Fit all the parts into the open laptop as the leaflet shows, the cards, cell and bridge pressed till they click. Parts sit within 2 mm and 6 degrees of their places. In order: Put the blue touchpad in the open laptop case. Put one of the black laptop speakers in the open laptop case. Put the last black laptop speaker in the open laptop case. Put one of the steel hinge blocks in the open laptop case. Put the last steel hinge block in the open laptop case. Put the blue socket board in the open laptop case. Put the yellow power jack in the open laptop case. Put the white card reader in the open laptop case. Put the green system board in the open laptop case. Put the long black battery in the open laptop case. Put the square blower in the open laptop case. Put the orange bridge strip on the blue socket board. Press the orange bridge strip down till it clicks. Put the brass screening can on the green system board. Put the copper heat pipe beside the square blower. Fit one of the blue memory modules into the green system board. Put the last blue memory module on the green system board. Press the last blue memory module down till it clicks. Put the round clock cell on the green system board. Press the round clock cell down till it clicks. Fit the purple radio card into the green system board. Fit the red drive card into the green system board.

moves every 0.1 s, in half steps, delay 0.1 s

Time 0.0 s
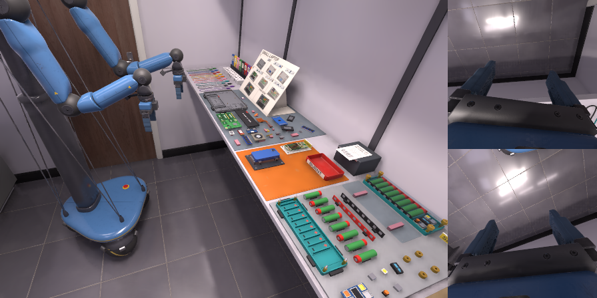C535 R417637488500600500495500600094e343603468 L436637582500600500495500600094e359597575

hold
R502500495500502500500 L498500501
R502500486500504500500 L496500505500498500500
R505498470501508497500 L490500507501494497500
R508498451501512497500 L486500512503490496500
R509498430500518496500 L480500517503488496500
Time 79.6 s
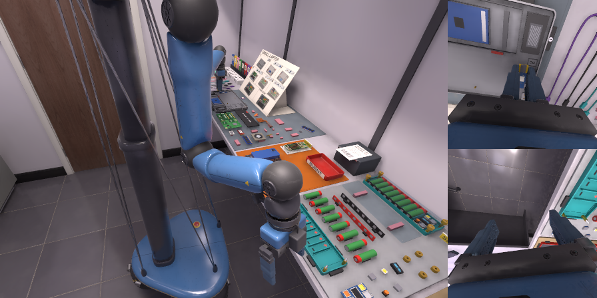C535 R541627317516597480577500563094e484600386 L495638614501600500467501595015e474587537

L496512509
hold
hold
hold
hold
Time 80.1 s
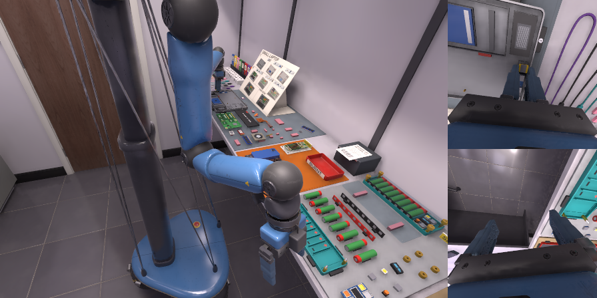C535 R541627317516597480577500563094e484600386 L493640617500600500467500595015e473585539

L500502500
L500504500
L500506500
L500506500
L500506500
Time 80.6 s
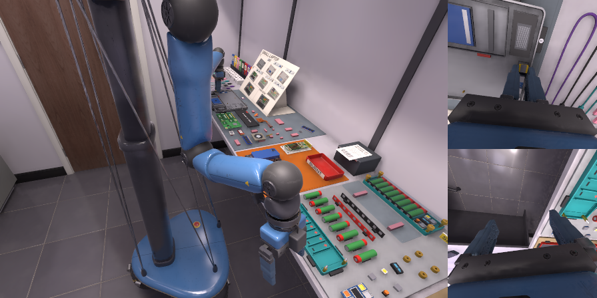C535 R541627317516597480577500563094e484600387 L493642617500600500467500595015e473585539

L499504498
L499502498
L500502500
hold
hold
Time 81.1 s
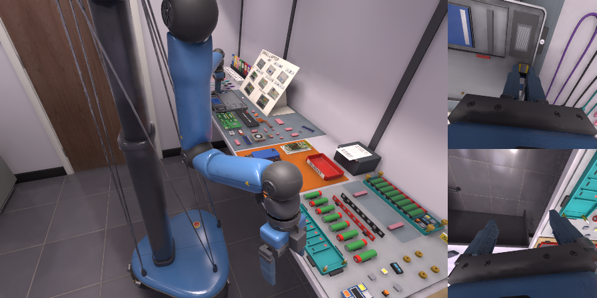C535 R541627317516597480577500563094e484600387 L493642617500600500467500595015e473585539

L500498500500500500504
hold
hold
hold
hold
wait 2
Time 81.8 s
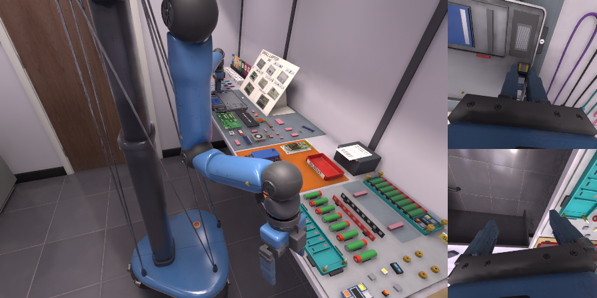C535 R541627317516597480577500563094e484600387 L493642617500600500467500595019e473585539

L500492500
L501482497
L502476486
L503476471500500500521
L508484453
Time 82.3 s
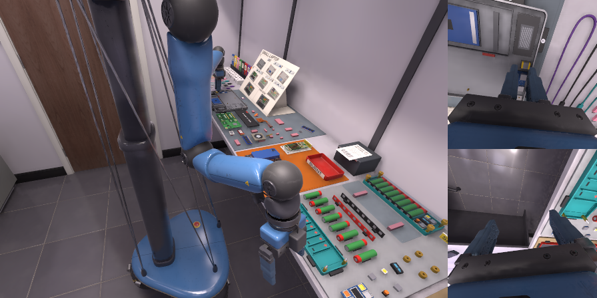C535 R541627317516597480577500563094e484600387 L494638615500600500468500595019e473586538

L511496434
L513500415498502501500
L515500402
L516500400500502500500
L515500398500502500500
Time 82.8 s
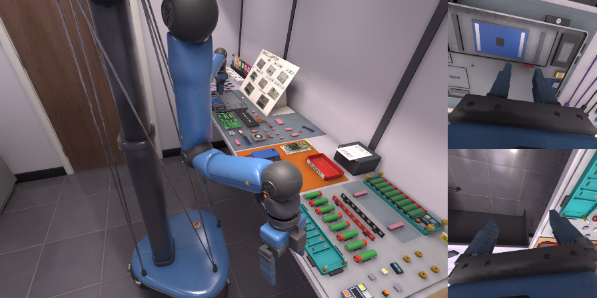C535 R541627317516597480577500563094e484600387 L497637593500600500468500595040e471594522

L517500397
L517502397498502501500
L515502398498504501500
L516502400
L518500399499502498500
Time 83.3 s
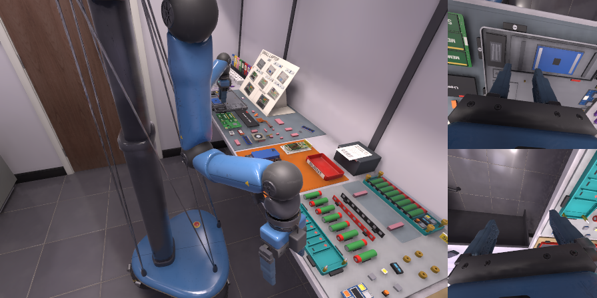C535 R541627317516597480577500563094e484600387 L502637564499600500471499596040e465599499

L517500397
L517500397499502498500
L518502399
L518502399498502501500
L518500399
